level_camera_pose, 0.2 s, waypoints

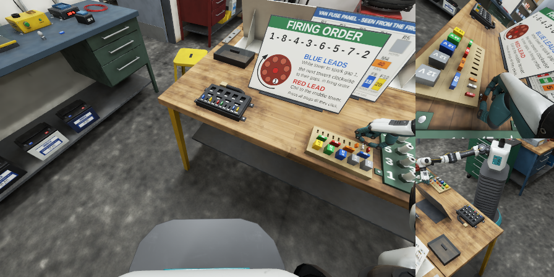R 606 520 352, 0 100 0, -68 0 74, 6, tips 18 31 107, 18 61 108, 7 44 64, -10 41 58, -21 41 52. Base. Camera 531, 0 81 59, 100 0 0
R652630338500600500432500574006t500500500i500500500m500500500r500500500l500500500 B500500500

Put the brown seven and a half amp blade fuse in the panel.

R652626338500600500432500574000t500503499i500496498l501499500
